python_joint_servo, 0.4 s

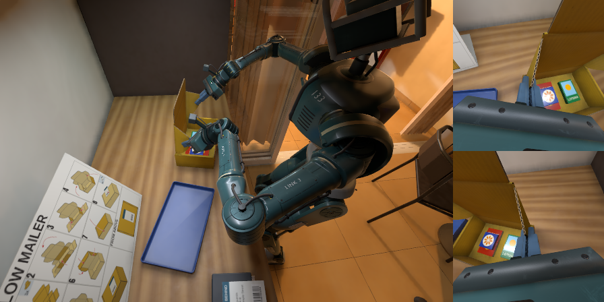R joints 76 60 -87 115 49 -43 40, 543 -181 158, 67 35 -65, 49 -87 3, 2. L joints 79 42 -91 120 32 -67 71, 521 87 158, 73 -21 -65, -30 -95 -3, 2. Torso joints 407. Base. Camera 324 624 743, 5 -67 -74, -99 -15 6
right.servo_j([1.328, 1.051, -1.511, 2.010, 0.860, -0.754, 0.697])
right.gripper.move(0.002)
left.servo_j([1.374, 0.726, -1.588, 2.086, 0.552, -1.169, 1.246])
left.gripper.move(0.002)
torso.move(0.407)
base.move(0.000, 0.000, 0.000)

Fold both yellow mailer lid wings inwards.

right.servo_j([1.184, 0.950, -1.443, 2.131, 0.405, -1.070, 1.215])
right.gripper.move(0.000)
left.servo_j([1.286, 0.532, -1.592, 2.068, 0.325, -1.544, 1.559])
